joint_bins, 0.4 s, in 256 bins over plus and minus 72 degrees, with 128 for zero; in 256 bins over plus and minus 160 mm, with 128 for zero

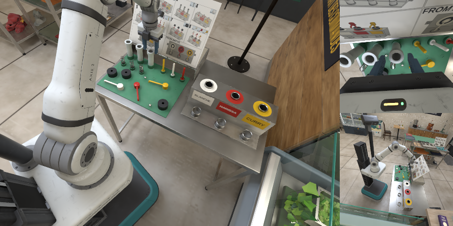R joints -30 40 86 0 54 11, 589 298 128, 0 -1 -100, 33 -95 1, 56. Torso joints 445. Base. Camera 124 -259 687, 41 32 -85, 72 -69 9

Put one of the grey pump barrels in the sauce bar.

128 129 128 128 127 128 16 128 128 128 128
